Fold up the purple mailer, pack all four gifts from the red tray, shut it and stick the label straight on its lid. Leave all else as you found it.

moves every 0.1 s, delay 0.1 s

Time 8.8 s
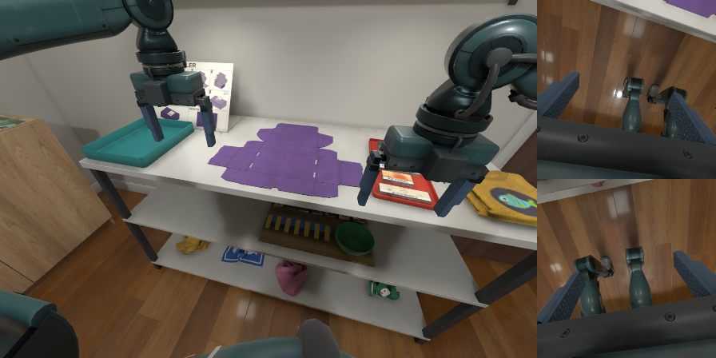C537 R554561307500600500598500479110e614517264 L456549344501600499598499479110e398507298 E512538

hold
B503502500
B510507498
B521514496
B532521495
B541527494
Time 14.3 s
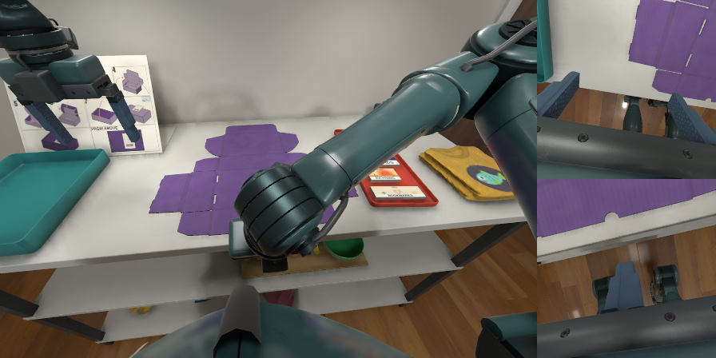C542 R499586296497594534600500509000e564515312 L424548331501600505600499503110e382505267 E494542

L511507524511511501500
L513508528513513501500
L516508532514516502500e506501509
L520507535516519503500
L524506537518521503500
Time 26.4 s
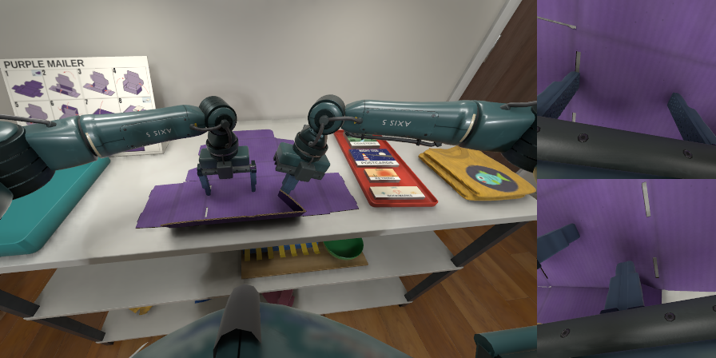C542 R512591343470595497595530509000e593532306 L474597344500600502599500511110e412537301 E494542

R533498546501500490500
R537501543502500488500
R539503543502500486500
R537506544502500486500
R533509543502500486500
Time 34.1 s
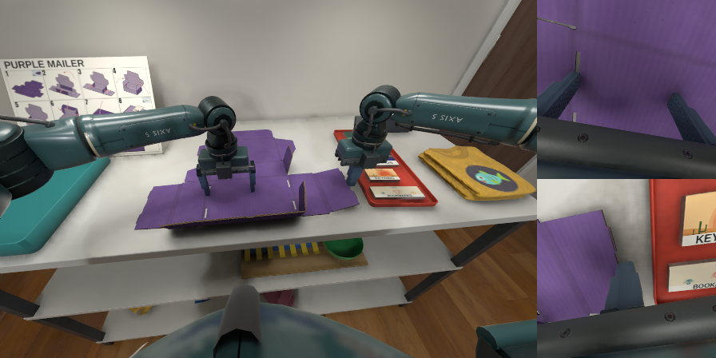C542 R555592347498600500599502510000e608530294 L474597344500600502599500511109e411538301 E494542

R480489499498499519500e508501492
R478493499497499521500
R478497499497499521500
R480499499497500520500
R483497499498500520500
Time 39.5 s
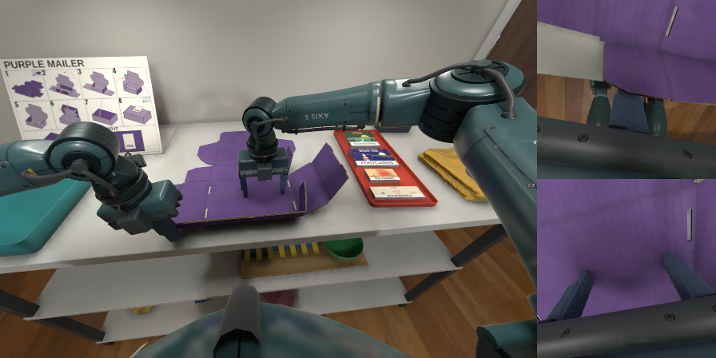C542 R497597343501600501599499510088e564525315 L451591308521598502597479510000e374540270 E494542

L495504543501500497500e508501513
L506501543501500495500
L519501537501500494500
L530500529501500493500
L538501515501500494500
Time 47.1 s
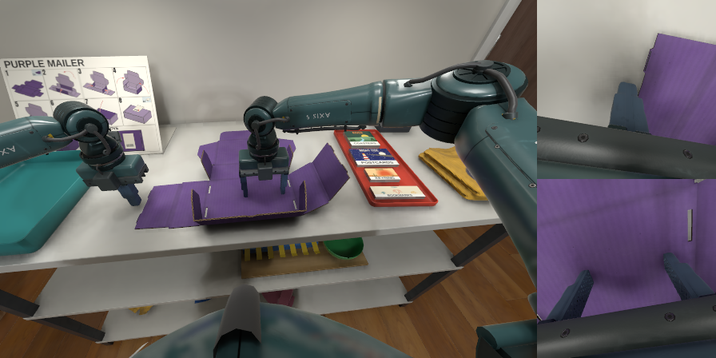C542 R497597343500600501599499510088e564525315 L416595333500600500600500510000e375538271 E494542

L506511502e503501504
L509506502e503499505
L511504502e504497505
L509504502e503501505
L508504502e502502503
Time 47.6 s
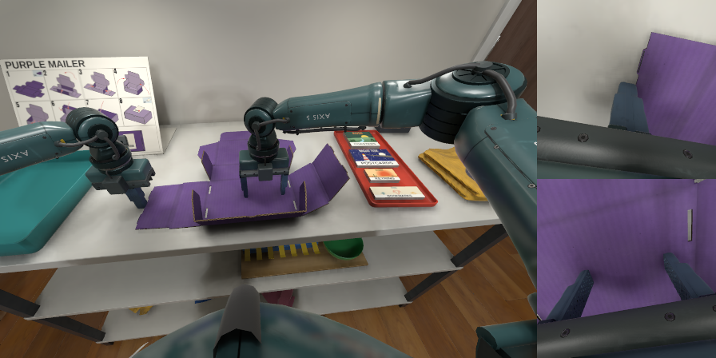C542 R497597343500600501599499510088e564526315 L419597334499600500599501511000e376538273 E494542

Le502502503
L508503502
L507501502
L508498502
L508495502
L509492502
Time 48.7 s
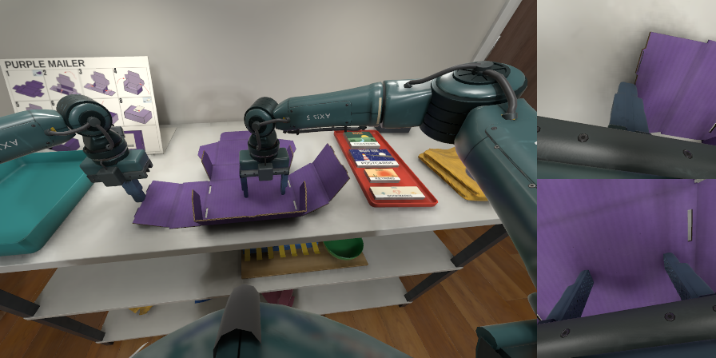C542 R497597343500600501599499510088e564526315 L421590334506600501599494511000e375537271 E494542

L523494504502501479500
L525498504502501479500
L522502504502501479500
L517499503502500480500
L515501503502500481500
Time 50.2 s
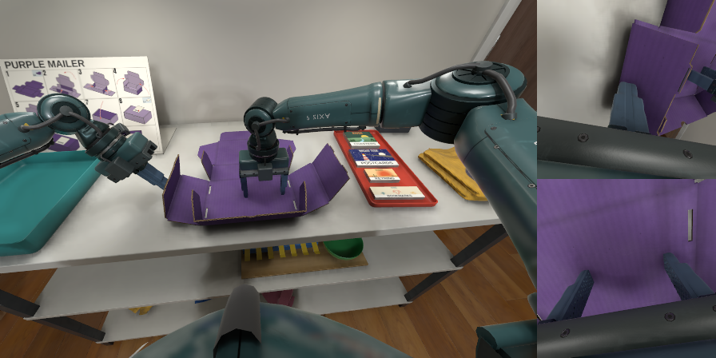C542 R497597343500600501599499510087e564526315 L443580336551586505585449509000e375540271 E494542

L534488506500500505500
L535492506500500506500e519486524
L532493506499500506500
L519488504499500507500
L505480503499500508500
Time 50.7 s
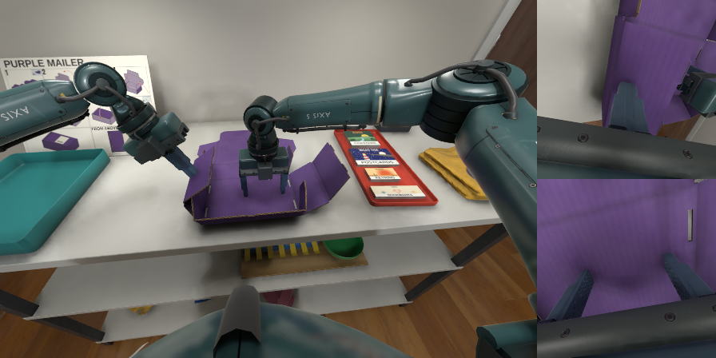C542 R497596343500600501599499510087e564525315 L459573337542590504590457509000e384533283 E494542

L496468501499500510500
L492461501498500511500
L493466501498500510500
L495477501499500507500
L497489502
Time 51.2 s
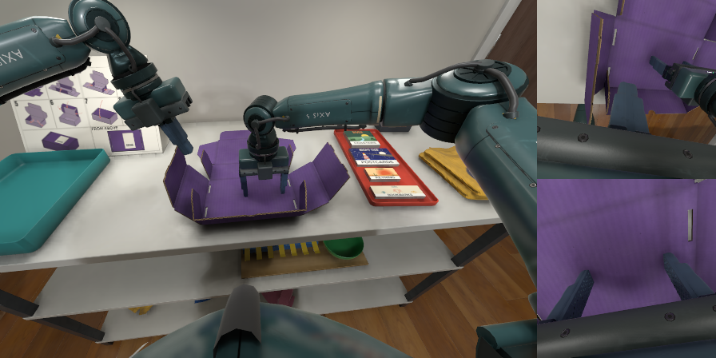C542 R497597343500600501599499510087e564525315 L457556337526597503596474509000e390522286 E494542

L498498502499500501500
hold
hold
hold
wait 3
L499502502
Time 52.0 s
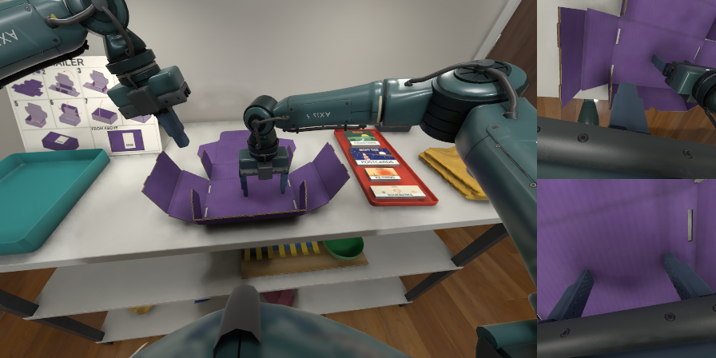C542 R497597343500600501599499510087e564525315 L456555337524597502597476510000e391521286 E494542

hold
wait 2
L499503507498493501510
L499506513497486502530
L499509520494476503500
L498511526492467504540e517493512
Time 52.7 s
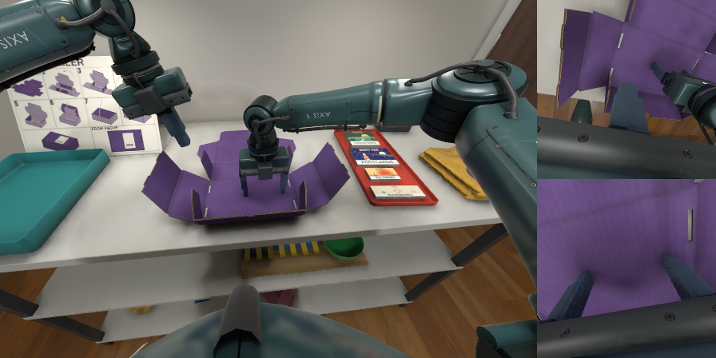C542 R497597343500600501599499510087e564525315 L456556341521598502594479528000e393521288 E494542

L497512529490462505540
L497512529491461505540
L497515528491461505540
L498516526492461505540
L499518522493461506540
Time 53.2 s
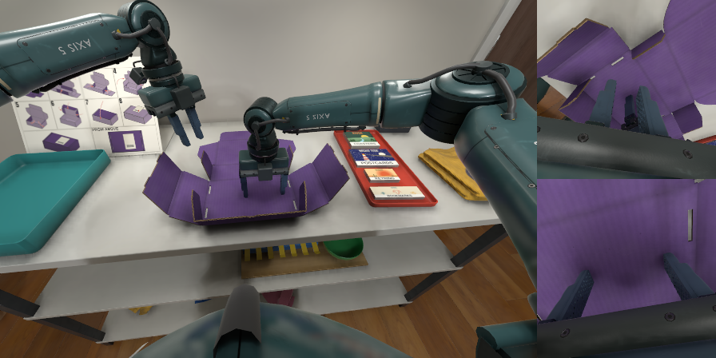C542 R497597343500600501599499510087e564525315 L455563355512599497553496585035e406520296 E494542

L499520518495461507540
L500523515496461508540
L500525513497464508540
L500524509498476506540
L500525505499488503539
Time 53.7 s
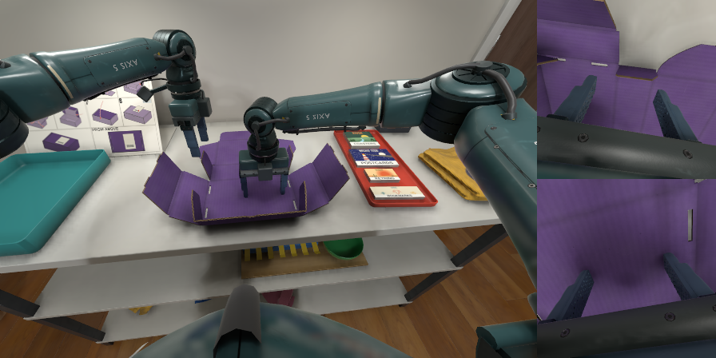C542 R497597343500600501599499510087e564525315 L455574361501600494494506600080e416523301 E494542

L500530503
L500534502500499500500e499510502
L500529502e499508501
L500520502e499508501
L500511502
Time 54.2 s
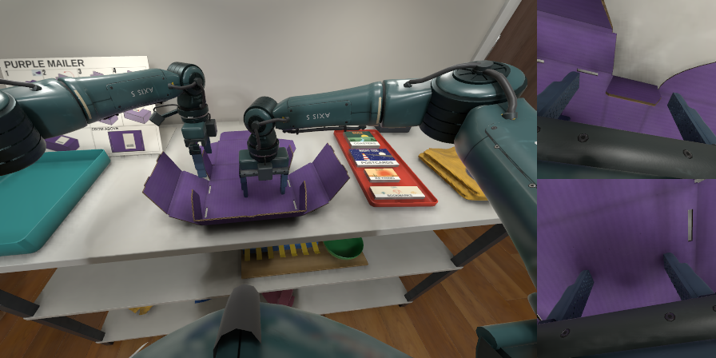C542 R497597343500600501599500510087e564525315 L456587362501600493490507599110e416528302 E494542

hold
L500502501
hold
hold
L499502499
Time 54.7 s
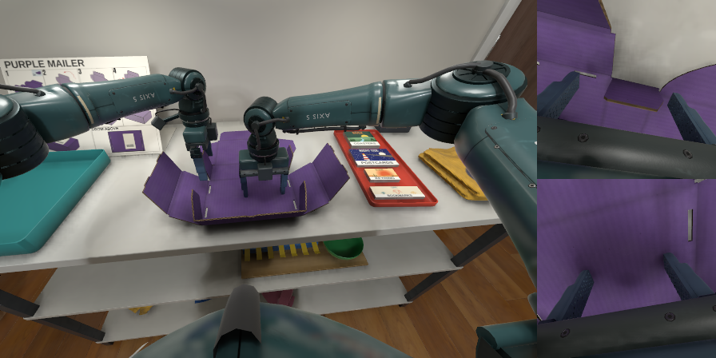C542 R497597343500600501599500510087e564525315 L456589362501600494490506599110e416529302 E494542

L499503495499501500500
L499501492
L499498491
L500492491
L502488489498501500500
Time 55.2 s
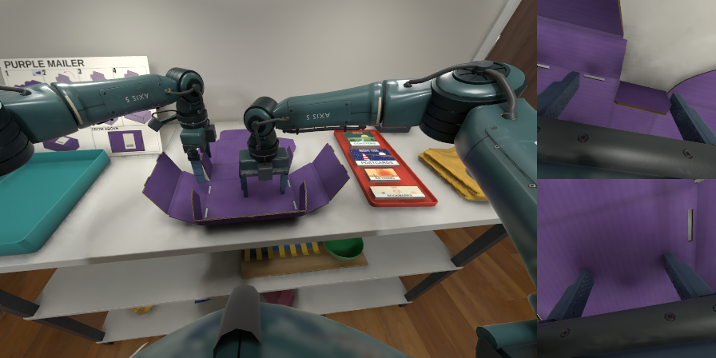C542 R497597343500600501599499510087e564525315 L455587358500600494491506599110e412527300 E494542

L503485484496501499500
L504484478494502499500
L504486471493502499500
L506489466492503500500
L506497464492503500500
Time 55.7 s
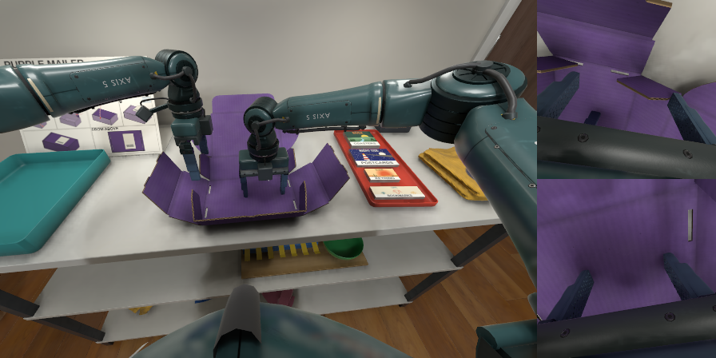C542 R497597343500600501599499510087e564525315 L457577347501599489493511599110e406522297 E494542

L506503465492503500500
L504508473
L502511483496501499500
L501512492499501499500
L500513497501501500489
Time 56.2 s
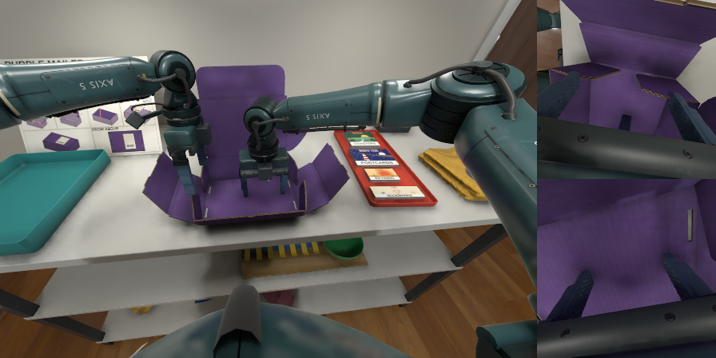C542 R497597343500600501599499510087e564525315 L458577335501599488496512599110e401522294 E494542

L501514501502500500500
L501515502502499500478
L501516503501499500500
L501518503502499500467e499502500
L501520503502498500500
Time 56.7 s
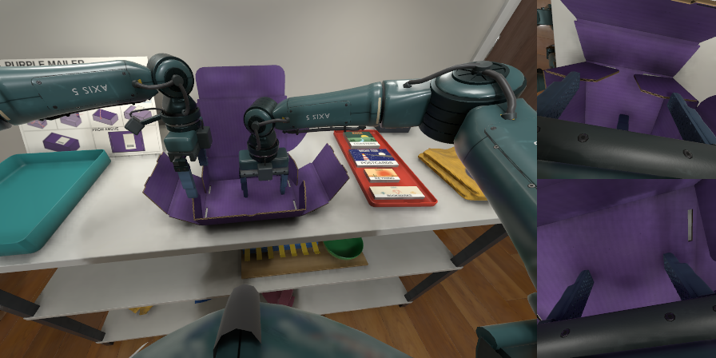C542 R497597343500600501599500510087e564526315 L459578337501600494495506600100e400521293 E494542

L502520502502497501465
L502520502502497501500
L501518502503497500473
L501517503504497500500
L500515503504497501488
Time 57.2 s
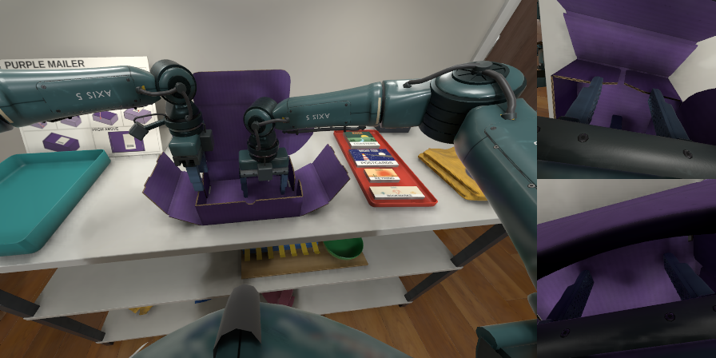C542 R497597343500600501599499510087e564526315 L459580339500600501489499599049e400521293 E494542

L500514502502498501500
R502516499499500498497 L500514500500499500500
R502504500
R503488500499500499472
R511470501499500501500
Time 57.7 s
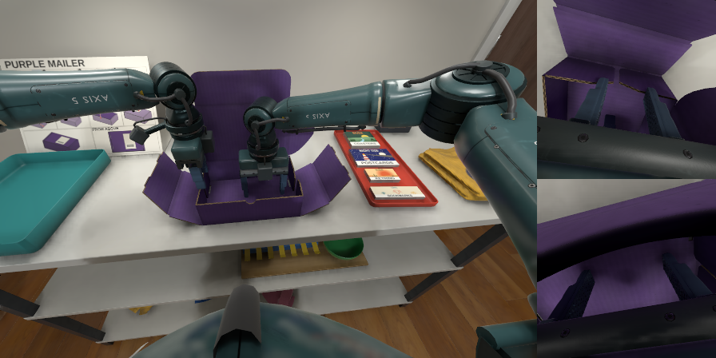C542 R497596342501600500599499510076e564525315 L460581339500600505488495599045e399520292 E494542

R517454502500500505471
R523453502499500506500e532479488
R525455502499500507485e533481486
R528457503499500506500
R532462503499500506500
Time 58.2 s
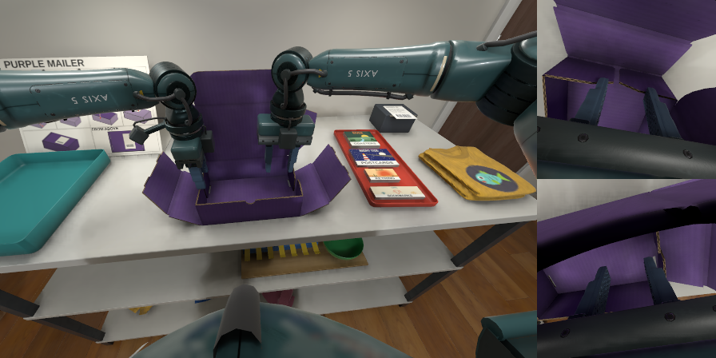C542 R509572343490600500599510510043e580515308 L459581339500600505488495599045e399521292 E494542

R537471505500500506500
R540481506500500506500
R545491507501500505500
R549498508501501505500
R552503509502501505500e537511475
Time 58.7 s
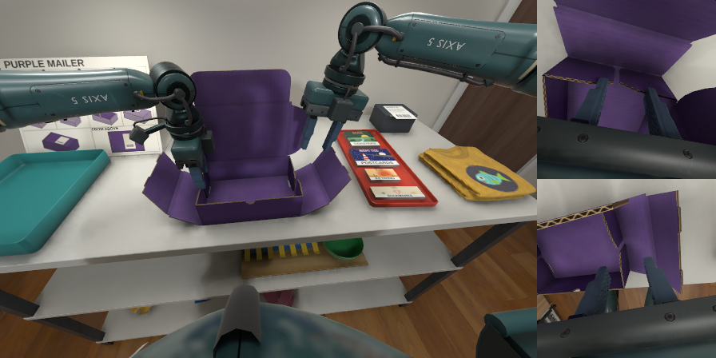C542 R534563345479598502597521510043e600518298 L459581339500600505488495599045e399521292 E494542

R551504510502501506507e534512474
R547508509502501507500e531516475
R543516509502501508511e528519476
R535527509504501509500
R527536509504502511504
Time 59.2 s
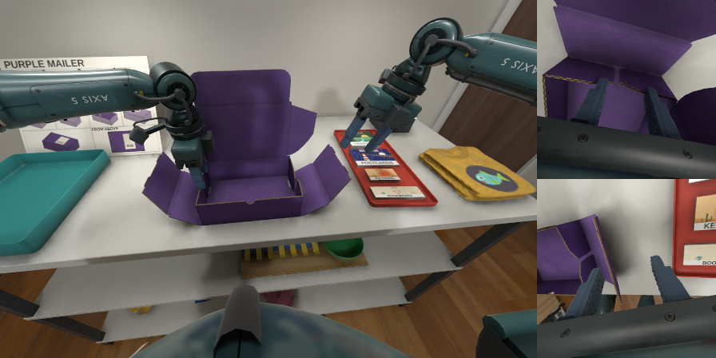C542 R554569349466594507594533510060e616527285 L459581339500600505488495599045e399521292 E494542

R512540506504502512500
R501538504503502511500
R495529503502501508500
R495519502501501505500
R497510501500501503500
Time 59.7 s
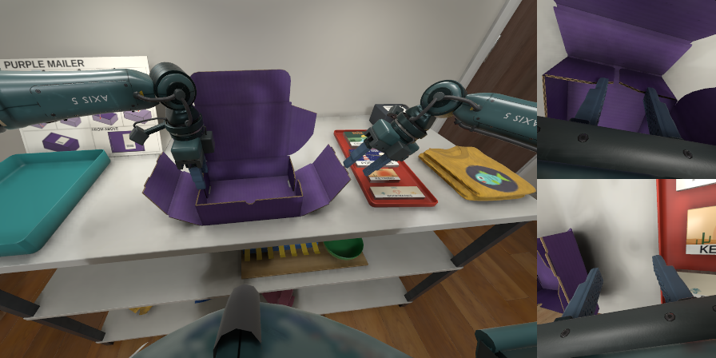C542 R556586350451586513587548509063e621535279 L459581339500600505488495599045e399521292 E494542

R498504501
hold
hold
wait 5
R493501500
R486501499501500501500
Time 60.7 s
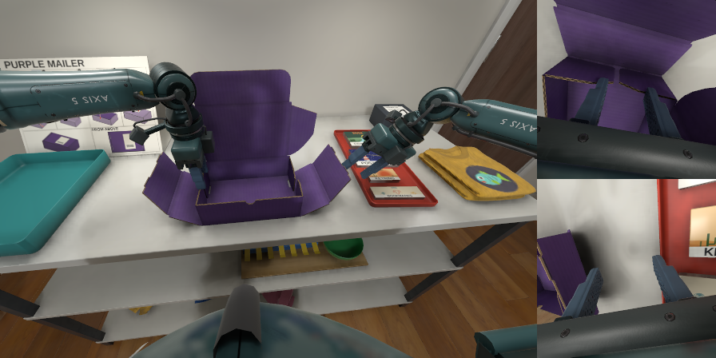C542 R556586350451586513587549509063e621536279 L459581339500600505488495599045e399521292 E494542

R475502499501501502500
R467502499502502503500e493496510
R463496501505503502500
R465490504509505502507
R465486505511507503500
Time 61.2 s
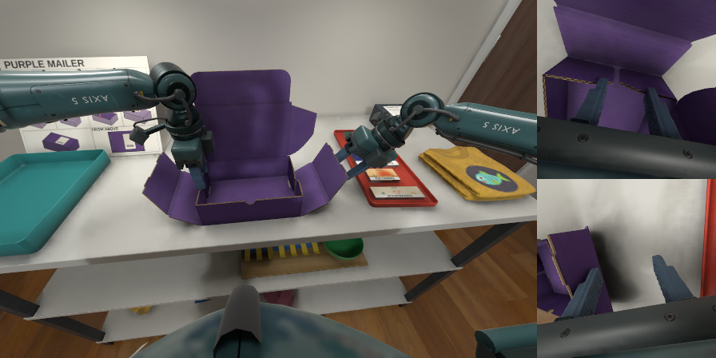C542 R540584350449583522586551509065e618534283 L459581339500600505488495599045e399521292 E494542

R463487505511507505506
R462489505509506506500
R462492504508505505496
R464495502507504501500
R467499501505504497493e479488521
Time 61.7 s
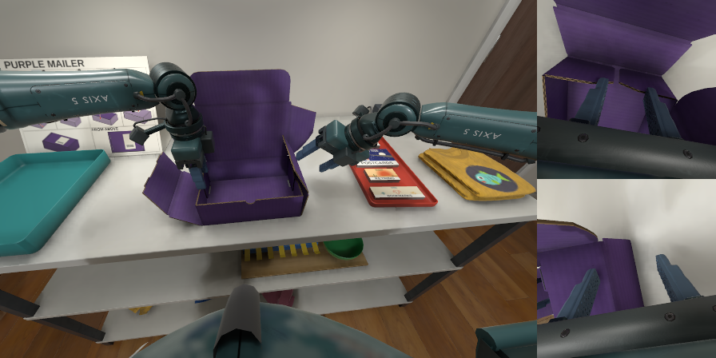C542 R522578352446575539583555509067e613532290 L459581339500600505488495599045e399521292 E494542

R473503500504502491500
R481506500503501486500
R487506500502500485500
R492505500501500487497
R495504500500500489500
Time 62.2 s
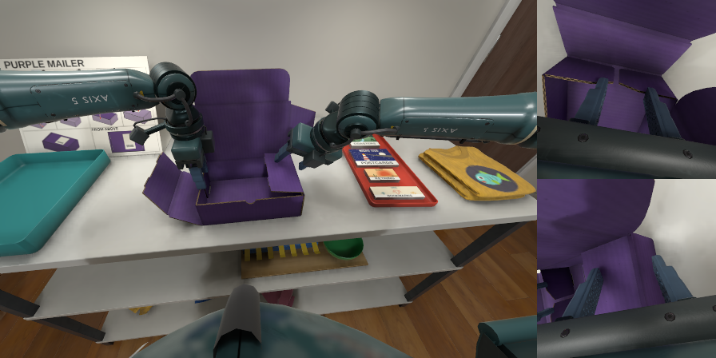C542 R512579352461580545592538510059e601525300 L460581339500600505488495599045e399521292 E494542

R497503501500501490500
R497503501500501491500
R498505501501500492500
R499510501501500492500
R501514501500500492494
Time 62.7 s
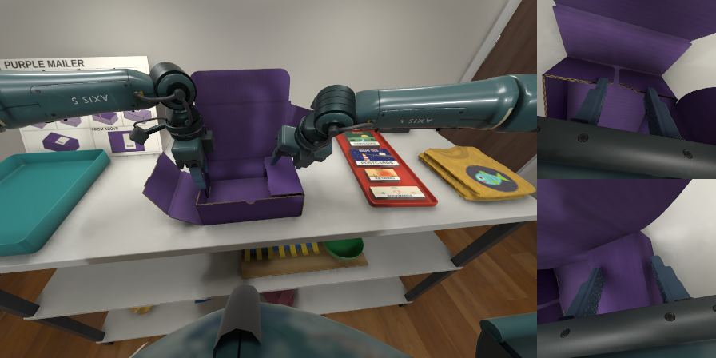C542 R510580352476585547597522510059e594522304 L460581339500600505488495599045e399521292 E494542

R501516501500500493500
R503515502500500493489
R503514502500500493500
R503515502500500493490
R504514502501500494493
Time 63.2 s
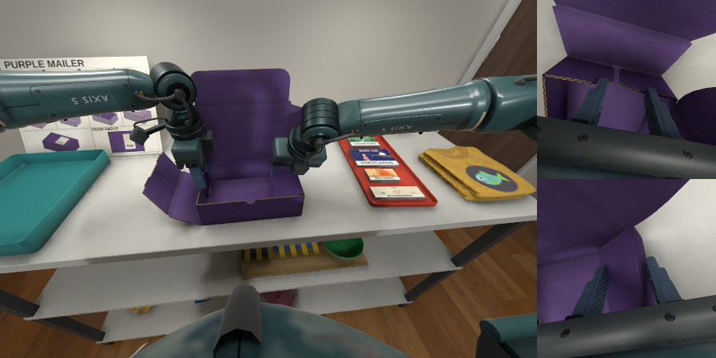C542 R511587352486587547599511510043e589522306 L460581339500600505488495599045e399521292 E494542

R503514501500500495495
R504513501500500495500
R504510501500500495492
R503508501500500496500
R503507501500500497495
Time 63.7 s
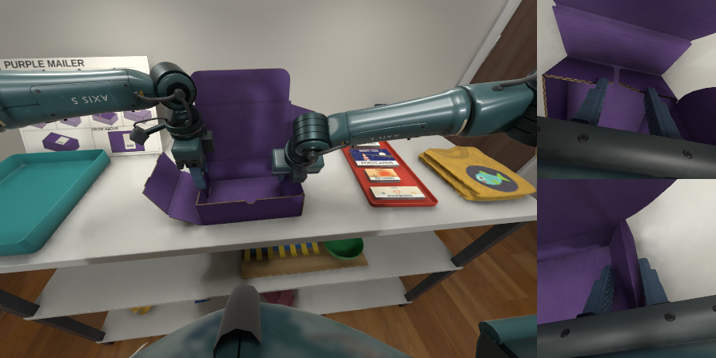C542 R513591352493587548599502510030e586523308 L460581339500600506488494599045e399521292 E494542

R504506502500500498496
R504505502499500499490
R506504502
R507503502499501501482
R506501502
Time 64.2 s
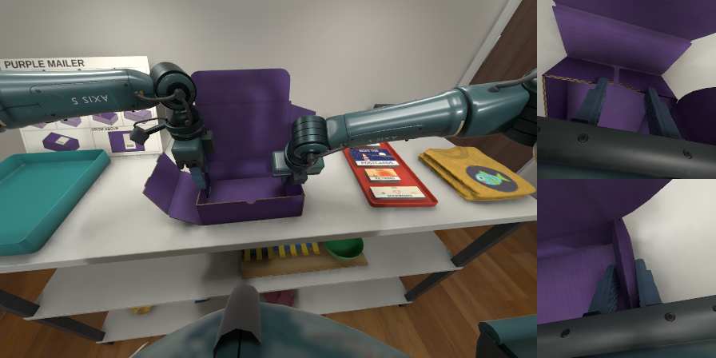C542 R515592352494587548599501510014e588523307 L460581339500600506488495599045e399521292 E494542

R504501502499500503493
R503500502499500503494
R503500502500501502495
R502500501500501501495e502496498
R502500501500500499500
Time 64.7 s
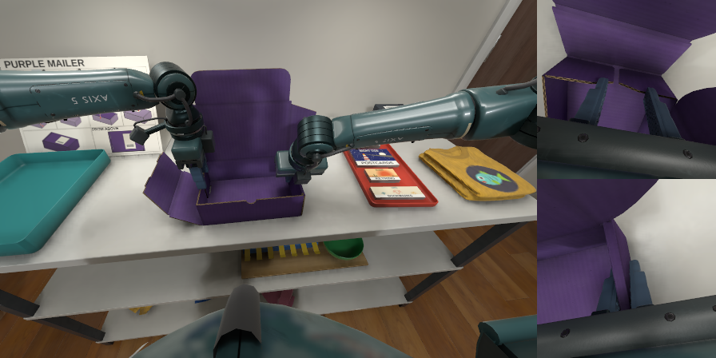C542 R515593352493587548599502510009e588523307 L460581339500600506488495599045e399521292 E494542

R502500501500500498500
R501501502500500498500
hold
hold
R502501501500501499500
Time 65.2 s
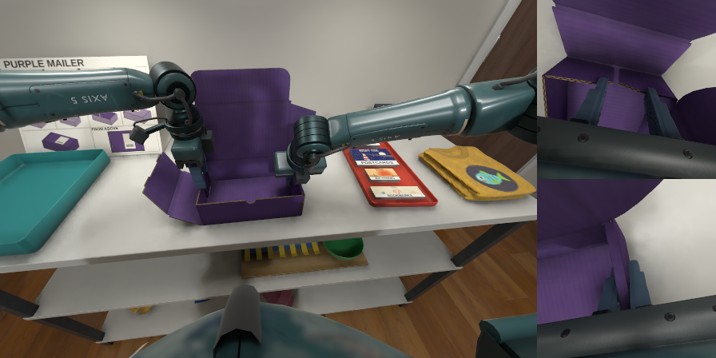C542 R515592352495587548599499511008e587522307 L460581339500600506488494599045e399521292 E494542

hold
hold
R501501502500501499509
hold
R501502501
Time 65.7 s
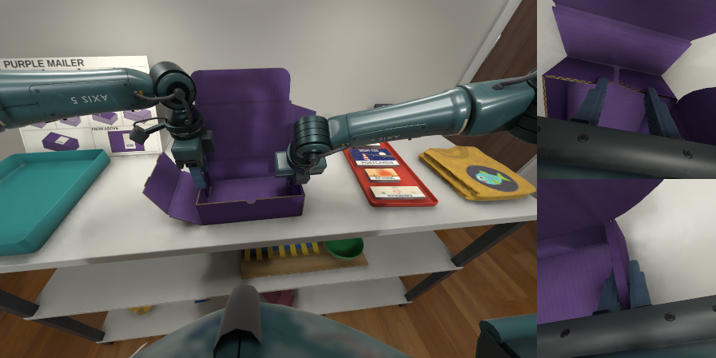C542 R515592352496587548599499511009e587522307 L460581339500600506488494599045e399521292 E494542

R501503501500500499509
R501505501
R501509501
R502513501
R503516501
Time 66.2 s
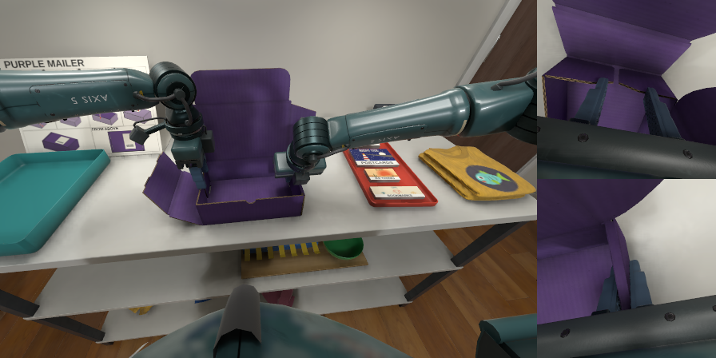C542 R515593352496587549599499511009e587523308 L460581339500600506488494599045e399521292 E494542

R503517502
R504521502
R505524502
R505525503
R505525504
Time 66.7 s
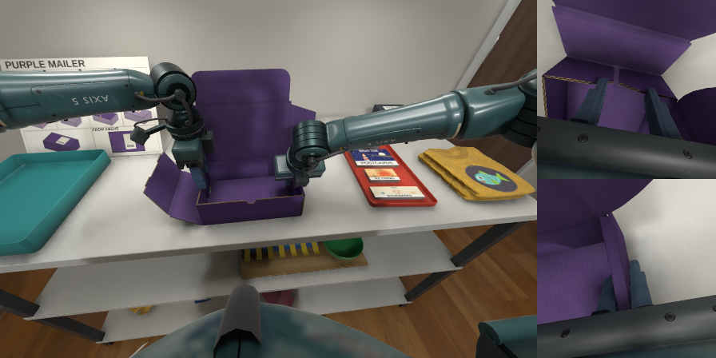C542 R516595352496588547599499510010e587524309 L460581340500600506488494599046e399521293 E494542

R505525504
hold
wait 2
R505525504
hold
R505526504
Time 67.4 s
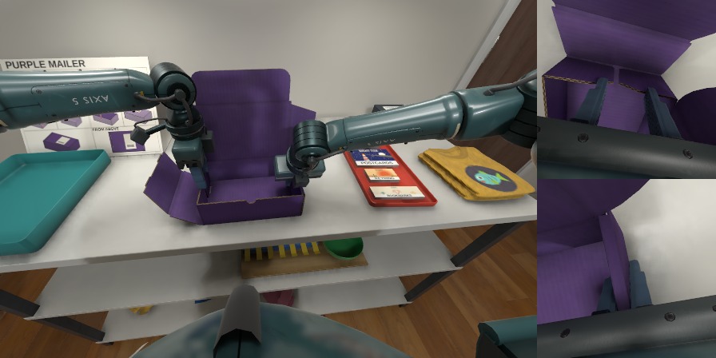C542 R516596352496589546599499510009e587524309 L460581340500600506488494599046e399521293 E494542

hold
hold
R505527504
R505528504
hold
R506529505
hold
hold
R506529505504500499490
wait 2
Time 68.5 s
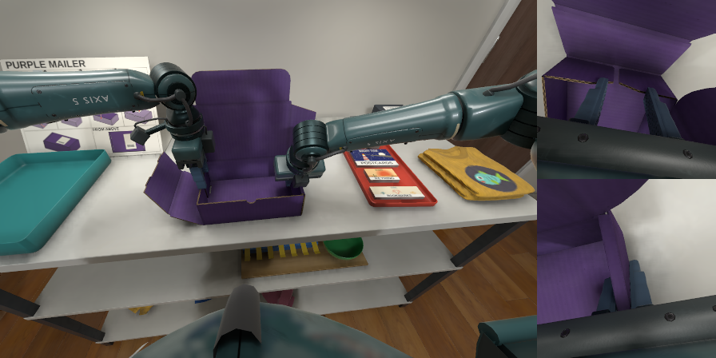C542 R516596352496589546599499510009e587524309 L460581340500600506488494599046e399521293 E494542

hold
hold
R506529505504500499509
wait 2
R506529505504500499509
hold
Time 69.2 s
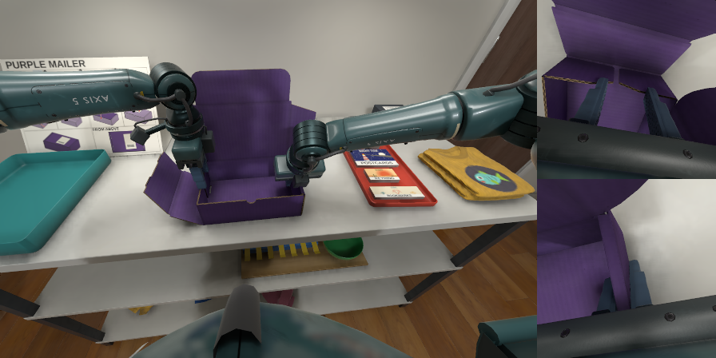C542 R516596352496589546599499510009e587524309 L460581340500600506488494599046e399521293 E494542

R506529505504500499509
hold
hold
R506529505504500499490
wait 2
R506529505504500499510
hold
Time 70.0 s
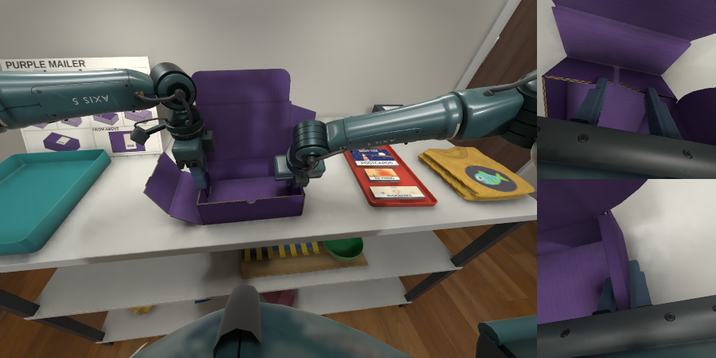C542 R516596352496589546599499510009e587524309 L460581340500600506488494599046e399521293 E494542

R506530505504500498500
R506529505
hold
R506529505504500499491
hold
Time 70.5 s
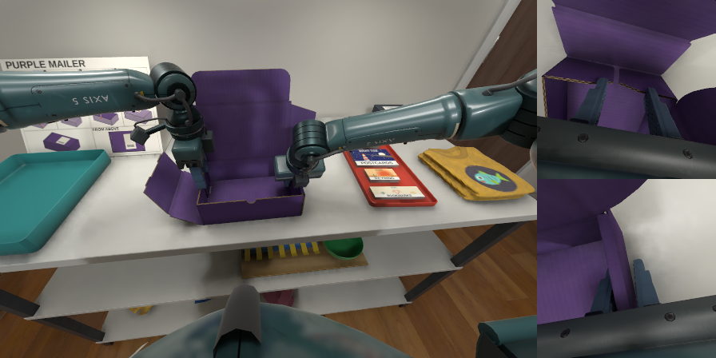C542 R516596352496589545599499510017e586524309 L460581340500600506488494599046e399521293 E494542

hold
hold
hold
hold
hold
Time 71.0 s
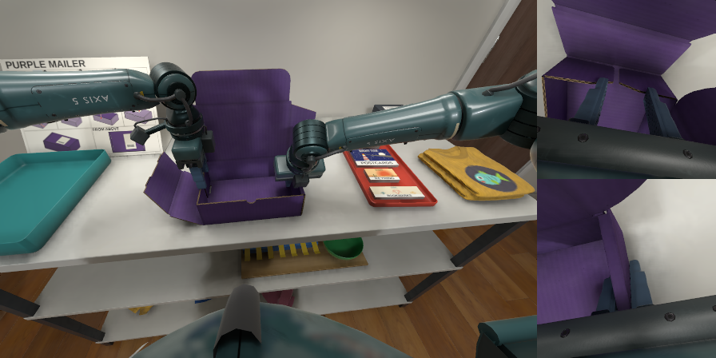C542 R516596352496589545599499511010e587524309 L460581340500600506488494599046e399521293 E494542

hold
hold
R505527505 L499499499496502500500
R505526505505500499497 L498485498496505500500
R504523505 L498473499498516498500
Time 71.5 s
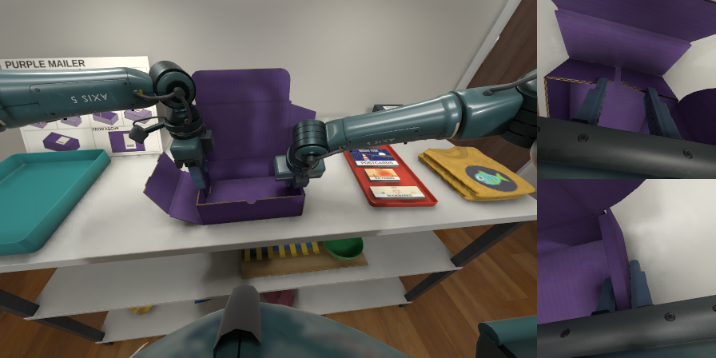C542 R516596352496589545599499511010e587524309 L459578339500600504491496600046e399520292 E494542

R504519505505500500503 L496469499500528496500
R503516505505500500497 L492472498500536496500
R501513505504500501495 L488476498501538496500
R501510504 L481482498503538496500
R500507504504500501500 L474489498505538496500e476505481
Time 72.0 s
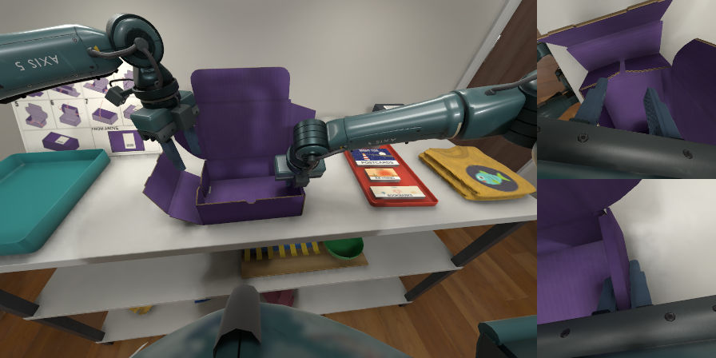C542 R516596351496589545599500510009e587524308 L452563336511599504555491583046e392519286 E494542

R500505504504500501497 L465496498508538496500e471508475
R500504504 L460499498509538497500
L456502497510538497500
L457504497510536497504
L459509497510531496500
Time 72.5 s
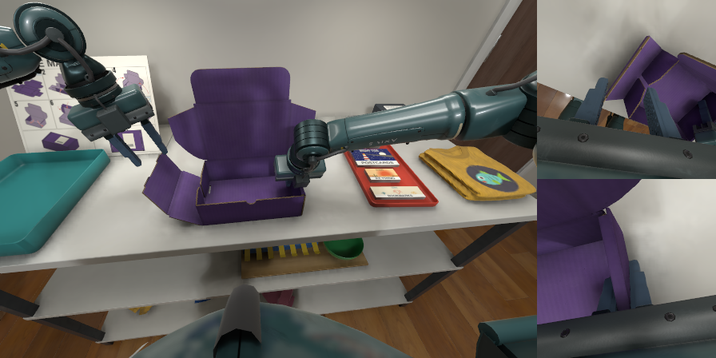C542 R516596351495589545599500510009e587524308 L433562335522597510590476535047e377526272 E494542

L462516498510525494514
R500504504 L469528500509514492500
L475538502508505491505
L489541503506500490500
L499539503505499491500
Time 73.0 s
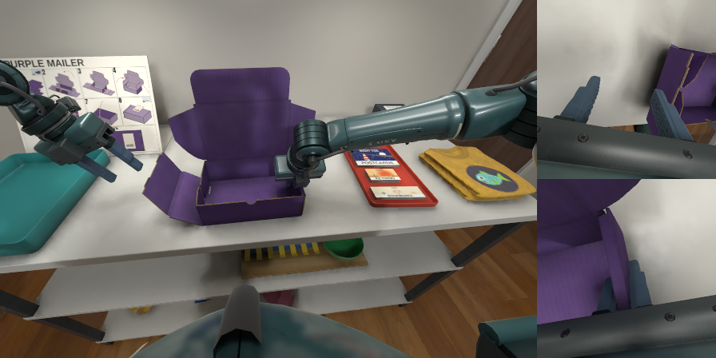C542 R516596351495589545599500510009e587524308 L419576335539590518591459509063e368537257 E494542

L505530503504499493500
L505520502502499495500
L503510501
hold
hold
